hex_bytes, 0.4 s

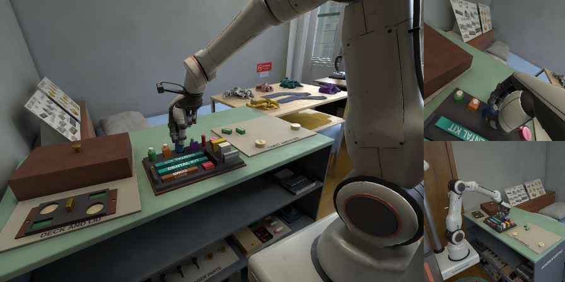R -140 346 730, -10 99 -11, -43 5 90, 22, tips 21 43 176, 34 87 178, 9 86 178, -14 61 80, -31 60 72. Base. Camera 419, -2 44 90, 100 5 0

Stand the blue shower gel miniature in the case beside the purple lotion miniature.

7EB7FA80B8127FB811F2F800800800800800800800800800800800800800800800800800800
